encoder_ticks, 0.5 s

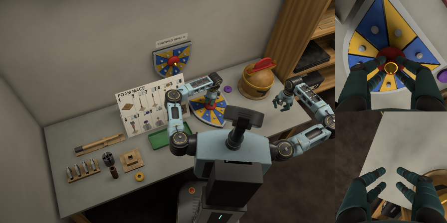R joints 110 67 -112 96 97 -85 -28, 482 -361 135, 0 0 -100, 56 83 0, 22, tips 19 -19 131, 19 19 131, -19 19 131, -19 -19 131. L joints 85 16 -94 71 -93 83 36, 538 52 60, 0 0 -100, 94 -33 0, 20, tips 19 18 131, 19 -18 131, -19 -18 131, -19 18 131. Torso joints 615. Base. Camera -535 237 1515, 56 5 -83, 8 -100 0
3294,2806,775,3145,3152,1076,1728,22,19,-19,131,19,19,131,-19,19,131,-19,-19,131,3013,2233,983,2856,990,2995,2453,20,19,18,131,19,-18,131,-19,-18,131,-19,18,131,615,0,0,2048

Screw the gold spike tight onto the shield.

3294,2806,775,3146,3152,1076,1728,22,19,-19,131,19,19,131,-19,19,131,-19,-19,131,3004,2234,998,2860,974,3005,3341,20,19,18,131,19,-18,131,-19,-18,131,-19,18,131,615,0,0,2048
